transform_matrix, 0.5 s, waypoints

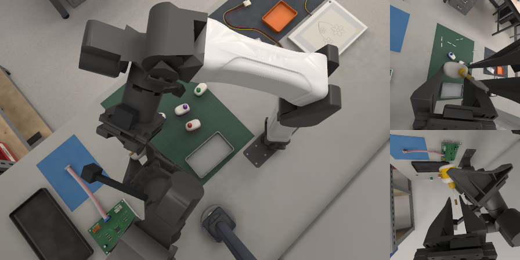R 255 13 1098, -27 75 -60, -94 -35 -1, 20. L 257 15 1042, 64 -32 -70, -4 -92 39, 46. Camera 125 -22 1556, 16 -15 -97, -68 -73 0
right matrix: 0.221 -0.937 -0.270 0.255 -0.562 -0.349 0.750 0.013 -0.797 -0.014 -0.604 1.098; gripper: 0.020
left matrix: 0.769 -0.037 0.638 0.257 0.225 -0.919 -0.324 0.015 0.599 0.392 -0.698 1.042; gripper: 0.046

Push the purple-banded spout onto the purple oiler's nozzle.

right matrix: 0.038 -0.982 -0.186 0.291 -0.654 -0.165 0.738 -0.021 -0.755 0.094 -0.649 1.098; gripper: 0.019
left matrix: 0.797 -0.016 0.604 0.258 0.153 -0.962 -0.228 0.001 0.585 0.274 -0.764 0.992; gripper: 0.044
